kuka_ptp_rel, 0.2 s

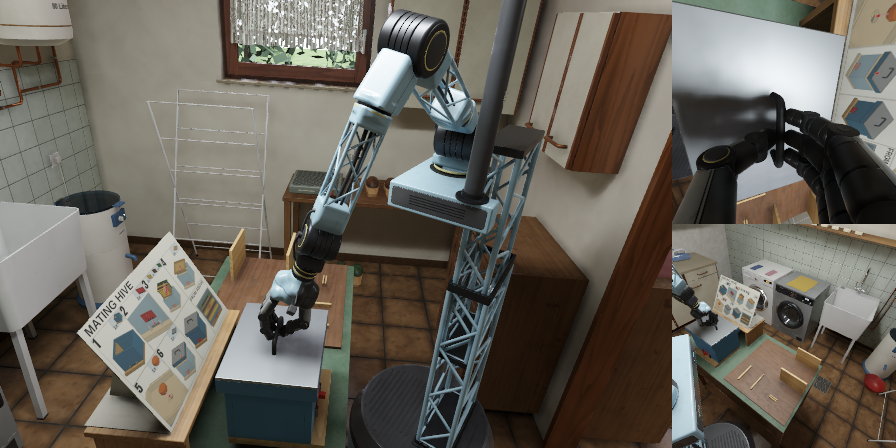R joints -90 52 -11 109 -49 11 102, 243 654 291, 31 17 -93, 82 45 36, 6, tips 0 -21 175, 30 8 178, 0 9 177, -30 9 178. Torso joints 831. Camera -323 1296 1012, 48 -76 -45, -83 -56 6

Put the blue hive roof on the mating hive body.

PTP_REL {A1 -0.38, A2 0.48, A3 -0.50, A4 -0.01, A5 -0.01, A6 -0.55, A7 0.30}
GRIP(0.0)
